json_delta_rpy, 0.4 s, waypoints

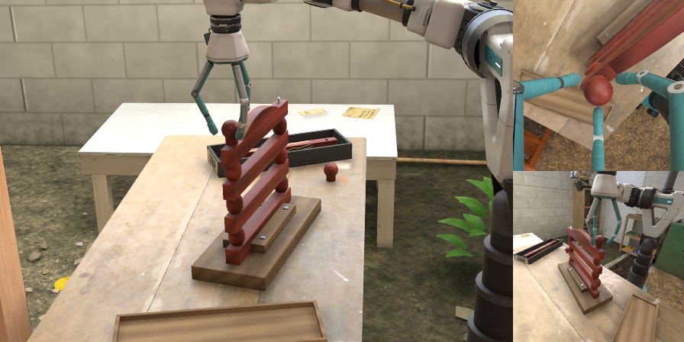R 570 -99 1054, 0 0 -100, -100 3 0, 54, tips 0 -33 200, 28 17 199, -29 16 200. Base. Camera 494 1457 1612, 2 -92 -39, -100 0 -4

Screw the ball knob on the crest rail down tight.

{"arm": {"position": {"x": 0.4, "y": 0.3, "z": -0.1}, "rotation": {"roll": -0.1, "pitch": -0.2, "yaw": 39.5}, "grip": 0.21, "thumb": {"thumb_x": 0.0, "thumb_y": 10.4, "thumb_z": 0.0}, "index": {"index_x": -8.6, "index_y": -5.2, "index_z": 0.0}, "middle": {"middle_x": 9.7, "middle_y": -5.0, "middle_z": 0.0}}, "base": {"forward": -0.1, "left": 0.0, "turn_left": 0.0}}
